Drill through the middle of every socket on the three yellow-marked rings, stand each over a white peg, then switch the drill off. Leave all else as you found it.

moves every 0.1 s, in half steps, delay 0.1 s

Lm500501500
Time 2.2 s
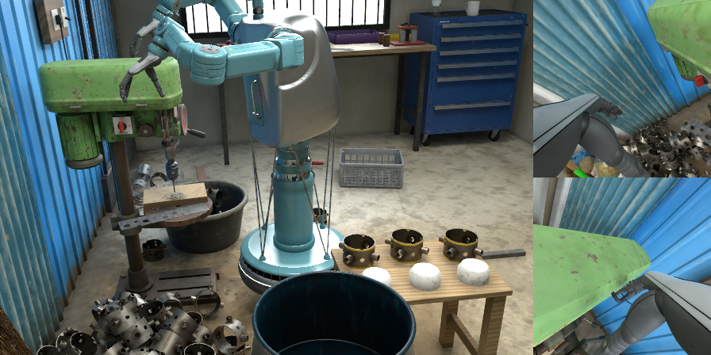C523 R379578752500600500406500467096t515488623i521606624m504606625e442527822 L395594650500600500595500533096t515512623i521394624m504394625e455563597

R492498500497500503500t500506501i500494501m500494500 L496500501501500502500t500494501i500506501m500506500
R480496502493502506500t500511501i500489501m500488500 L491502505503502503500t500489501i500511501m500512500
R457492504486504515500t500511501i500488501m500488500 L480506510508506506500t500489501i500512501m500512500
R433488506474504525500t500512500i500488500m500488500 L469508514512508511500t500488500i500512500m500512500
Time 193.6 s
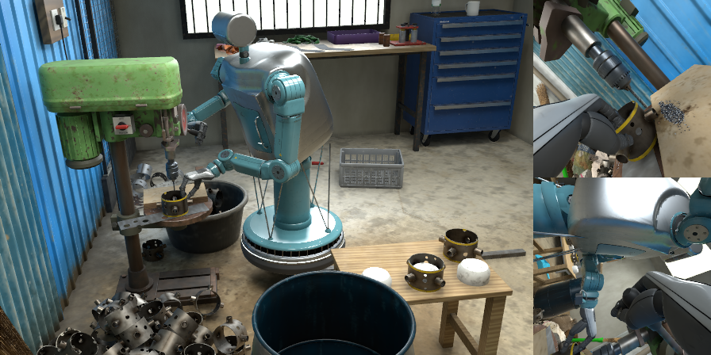C523 R416675771498551414561432458000t513549621i521545624m503550626e453637855 L408712714458588478575548546001t515461624i521446625m505445625e506677693

L503500510498496501500e487498500
hold
hold
hold
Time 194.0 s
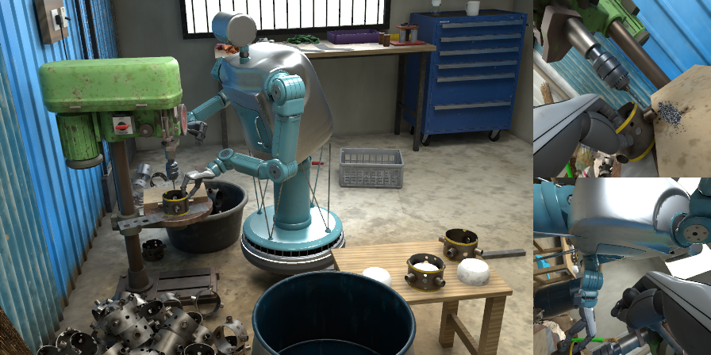C523 R416675771498551414561432458000t513549621i521545624m503550626e453637855 L408713716458587476574548547000t515461624i521446625m505445624e504677692

hold
hold
hold
hold
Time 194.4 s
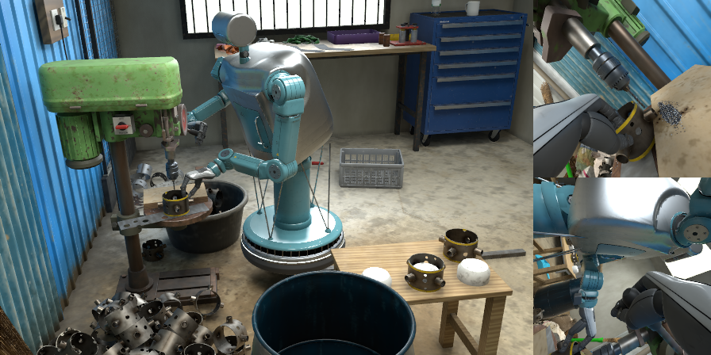C523 R416675771498551414561432458000t513549621i521545624m503550626e453637855 L408713716458588476574548547000t515461624i521446625m505445624e504677692

hold
hold
hold
hold
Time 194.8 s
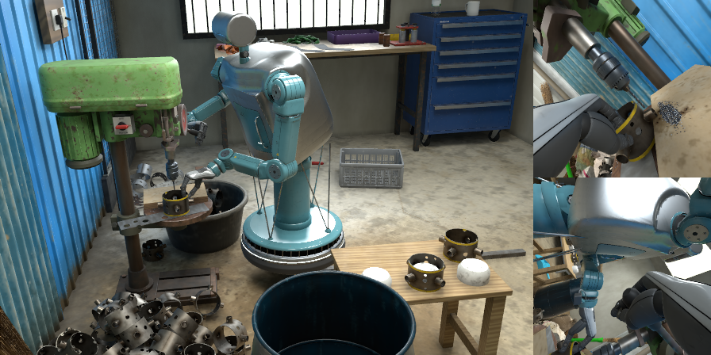C523 R416675771498551414561432458000t513549621i521545624m503550626e453637855 L408713716458588476574548547000t515461624i521446625m505445624e504677692

hold
hold
hold
hold
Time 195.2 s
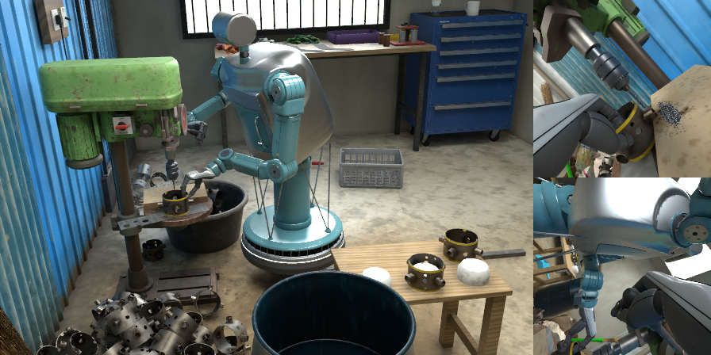C523 R416675771498551414561432458000t513549621i521545624m503550626e453637855 L408713716458588476574548547000t515461624i521446625m505445624e504677692

L501500504
L502500506500498500500e490500495
L504500505e487500491
L501500504e489500491
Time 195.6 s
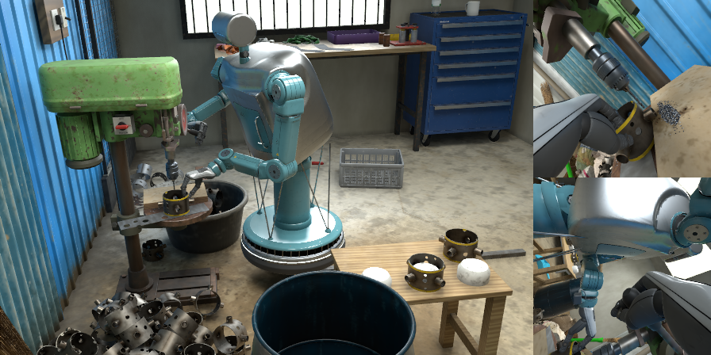C523 R416675771498551414561432458000t513549621i521545624m503550626e453637855 L409712716458588476573548548000t515461624i521446625m505445624e503677692

hold
hold
hold
Lt501491497m499504498
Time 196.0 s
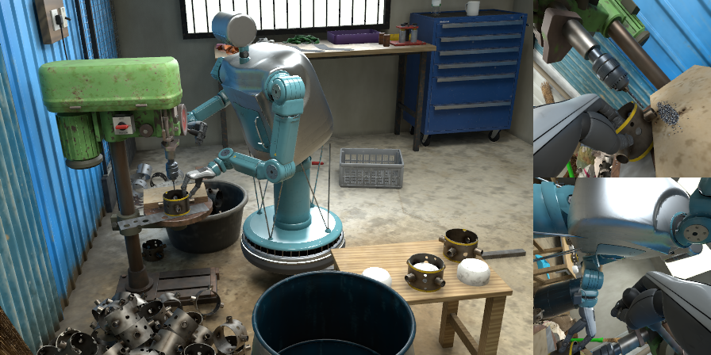C523 R416675771498551414561432458000t513549621i521545624m503550626e453637855 L409712716458588476573548548000t515461624i521446625m505445624e502677691

hold
hold
hold
hold
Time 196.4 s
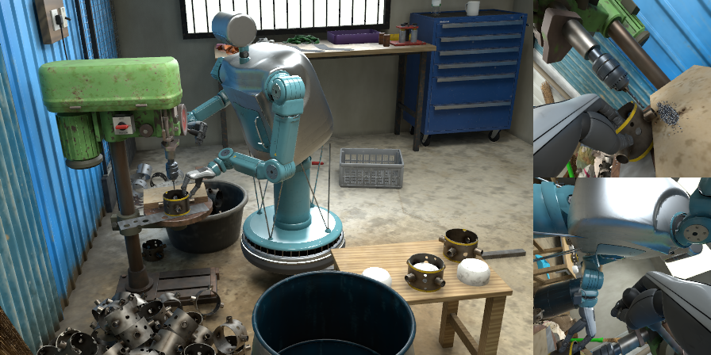C523 R416675771498551414561432458000t513549621i521545624m503550626e453637855 L409712717458588476573548548001t515461624i521446625m504445624e502677691

hold
hold
Li499508496
hold
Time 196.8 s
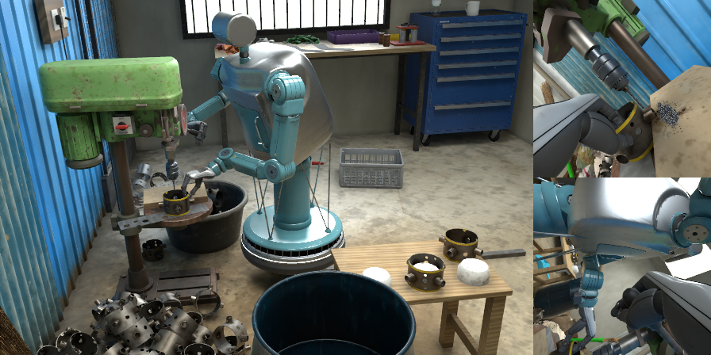C523 R416675771498551414561432458000t513549621i521545624m503550626e453637855 L409712717458588476573548548001t515461624i521446625m504445624e502677691

hold
hold
hold
R481516508498498515500
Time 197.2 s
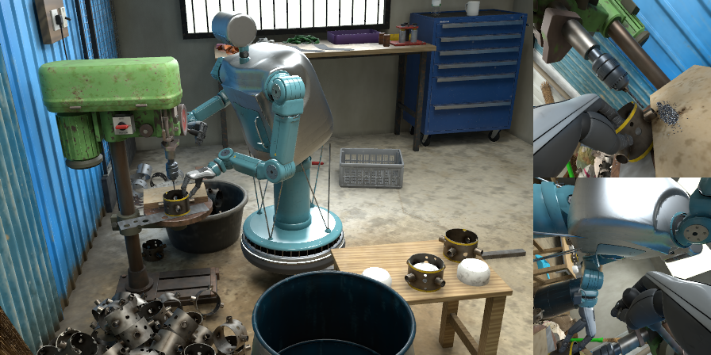C523 R416675771498551414561432458000t513549621i521545624m503550626e453637855 L409713717459588476573548548000t515461624i520446625m504445625e502677691

R462536507500498534500t507520489i497482490m502488493
R448544507501498544500t509528482i496476485m502484491
R446542508499498544500t509529482
R448534509499500538500e484528482
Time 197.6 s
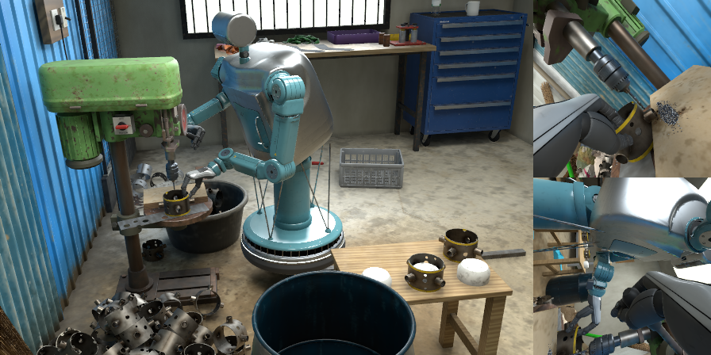C523 R410681771488550414573446459000t512551620i521543623m502549625e451641853 L409713717459588476573548548001t515461624i520446625m504445625e502677691

R457524509501498531500e485522486
R469514507503498522500e485512492
R480508508502498514500
R481506508500500506500t507526483i496478486
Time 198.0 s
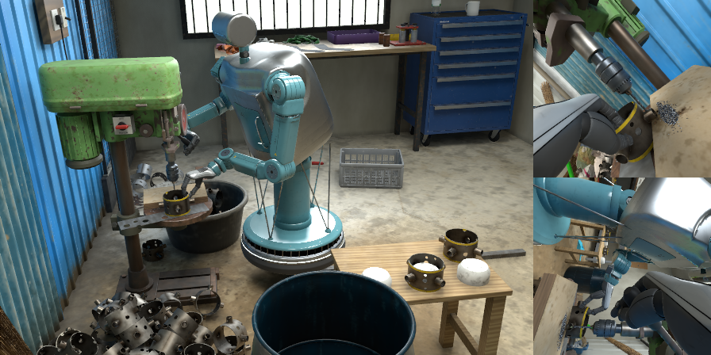C523 R402686771477545414584465459000t513552620i521543623m503549626e448646850 L409713717458588476573548548001t515461624i520446625m504445625e502677691

R483506507499498502500
R483506507
hold
R485506507499496502500
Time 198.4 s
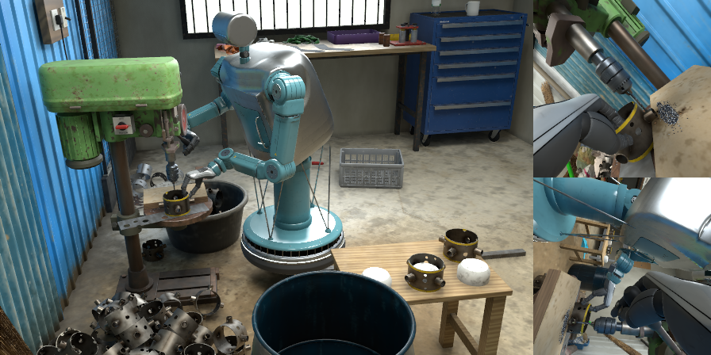C523 R401686771474545415585468457000t513553620i521543623m503549626e449646850 L409713717458588476573548548001t515461624i520446625m504445625e502677691

R485506507
hold
R485506507
R485506507498496501500
